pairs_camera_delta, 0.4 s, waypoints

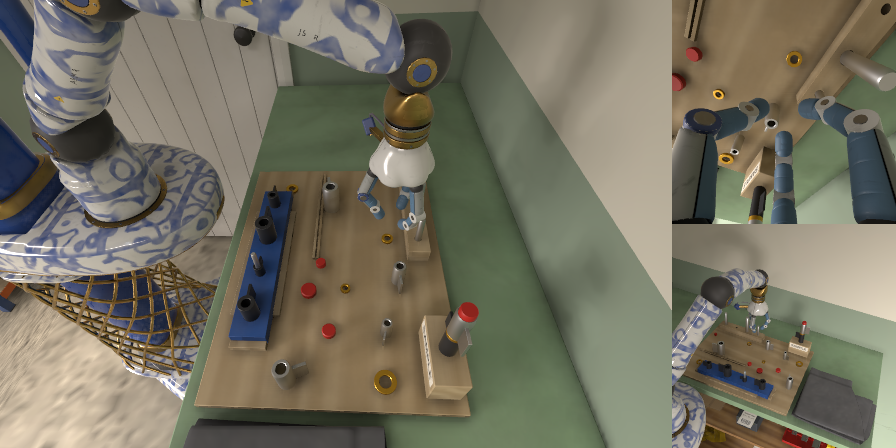R 98 -20 561, 4 64 76, 100 1 -6, 32, tips 0 -24 147, 20 12 146, -21 12 147. Base. Camera 1402, -4 -65 -76

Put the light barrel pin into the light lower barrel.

position x=+53 y=-2 z=+14 rotation rx=+0.1 ry=+0.3 rz=-0.2 grip=+1 thumb thumb_x=+0 thumb_y=+0 thumb_z=+0 index index_x=+0 index_y=+0 index_z=+0 middle middle_x=-1 middle_y=+1 middle_z=+0 | base forward=+0 left=+0 turn_left=+0.0
